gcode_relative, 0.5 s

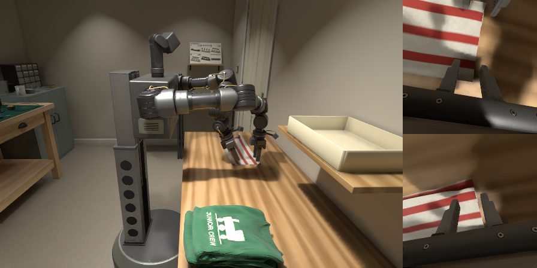R 581 -52 40, 0 1 -100, 6 -100 -1, 37. L 470 -61 45, 45 3 -89, 6 -100 -1, 34. Base. Camera 278 -1145 566, 0 94 -34, 100 1 2

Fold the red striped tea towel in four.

T1 G91 G1 X1.0 Y0.1 Z-21.6 A2.2 B0.2 C0.0 S37.0
T2 G91 G1 X1.2 Y-0.9 Z-21.8 A2.4 B0.2 C0.1 S34.4
